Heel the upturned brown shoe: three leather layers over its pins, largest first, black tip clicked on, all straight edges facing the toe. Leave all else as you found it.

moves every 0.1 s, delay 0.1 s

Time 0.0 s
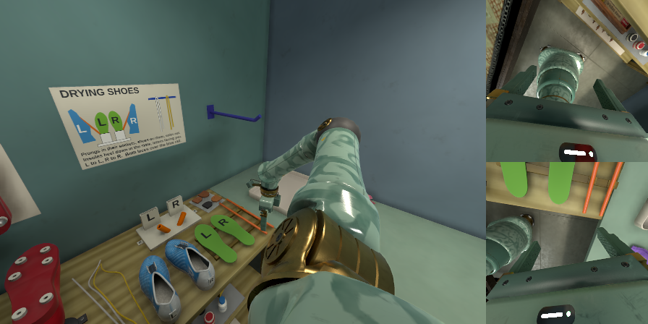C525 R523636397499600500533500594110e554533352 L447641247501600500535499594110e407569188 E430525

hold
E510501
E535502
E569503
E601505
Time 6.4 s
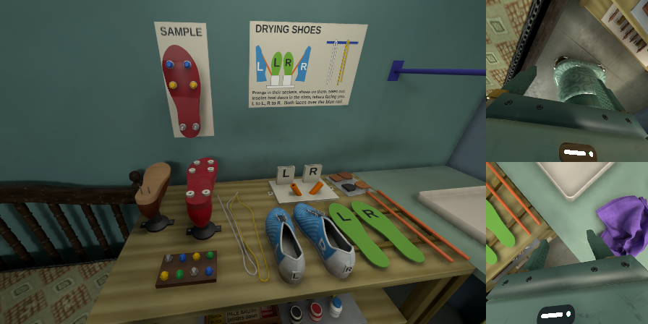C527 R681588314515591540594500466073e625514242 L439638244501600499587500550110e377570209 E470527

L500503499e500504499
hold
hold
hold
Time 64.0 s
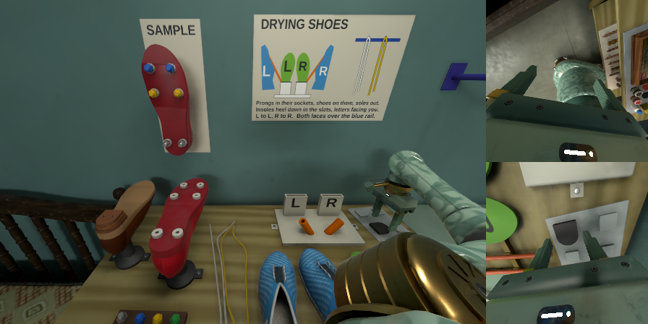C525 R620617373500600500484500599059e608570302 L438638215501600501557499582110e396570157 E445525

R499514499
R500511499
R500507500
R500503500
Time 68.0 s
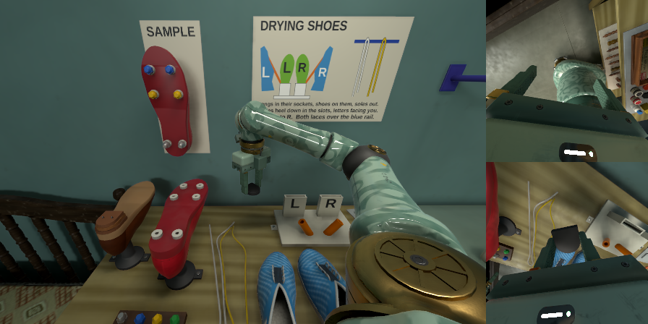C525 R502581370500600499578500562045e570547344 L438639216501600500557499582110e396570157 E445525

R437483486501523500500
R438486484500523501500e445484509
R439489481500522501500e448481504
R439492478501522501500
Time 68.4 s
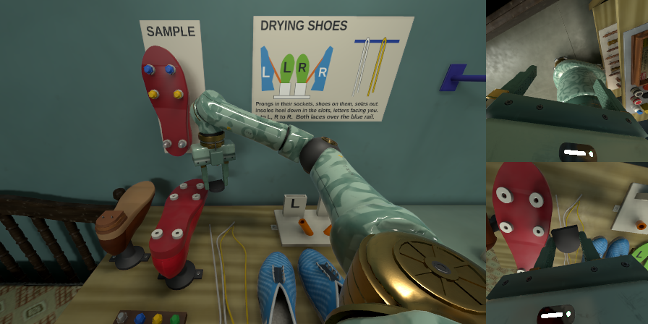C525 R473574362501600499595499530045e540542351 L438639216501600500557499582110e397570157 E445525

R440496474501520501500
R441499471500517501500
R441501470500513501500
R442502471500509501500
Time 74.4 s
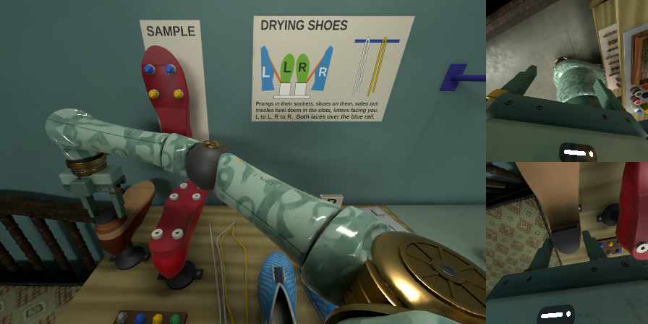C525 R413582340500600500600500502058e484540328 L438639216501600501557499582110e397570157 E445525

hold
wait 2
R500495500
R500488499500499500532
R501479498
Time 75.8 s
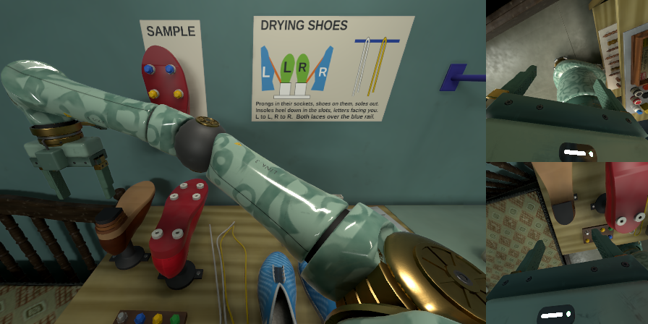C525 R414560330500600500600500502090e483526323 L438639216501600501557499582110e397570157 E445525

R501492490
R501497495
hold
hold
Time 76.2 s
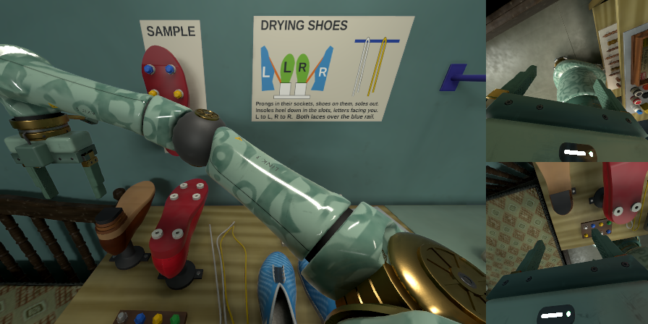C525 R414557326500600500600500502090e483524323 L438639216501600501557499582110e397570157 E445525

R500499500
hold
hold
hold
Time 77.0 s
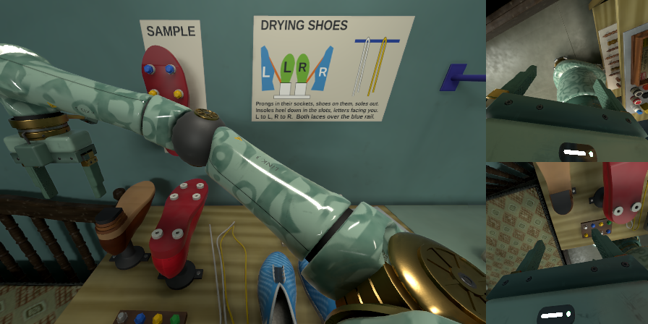C525 R414557326500600500600500502090e483524322 L438639216501600501557499582110e397570157 E445525

hold
hold
hold
hold
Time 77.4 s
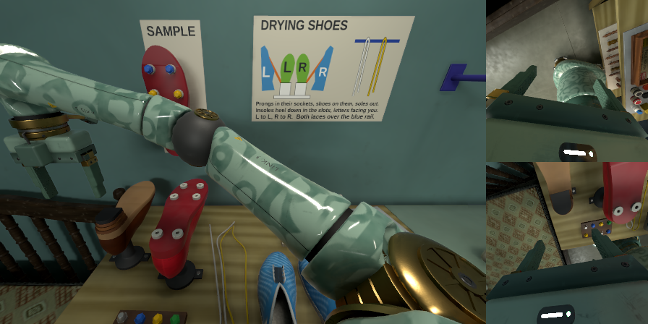C525 R414557326500600500600500502090e483524322 L438639216501600501557499582110e397570157 E445525

done
